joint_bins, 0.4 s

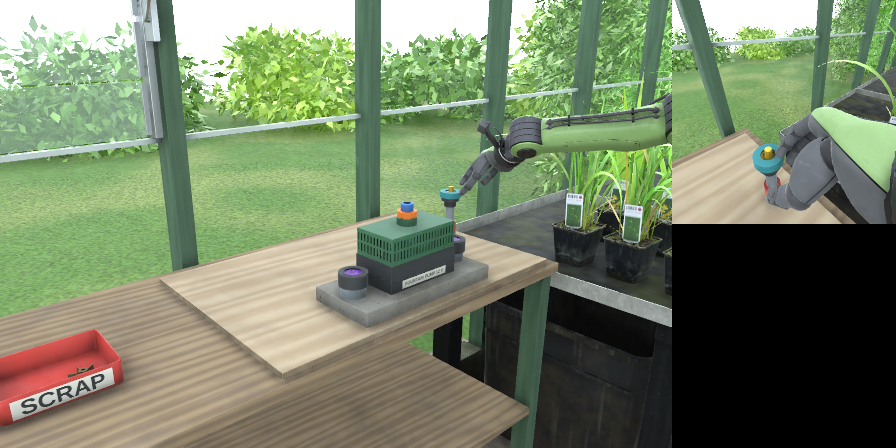R joints -10 51 96 -57 119, 481 -540 161, 60 -1 -80, 9 -99 9, 36, tips 15 22 125, 24 72 126, 6 72 126, -10 40 66. Torso joints 840. Base. Camera 224 755 486, 40 -87 -31, -91 -41 -2

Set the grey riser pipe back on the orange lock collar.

111 144 77 232 141 95 128 128 128 128 128 128 128 128 128 128 128 128 128 128 128 128
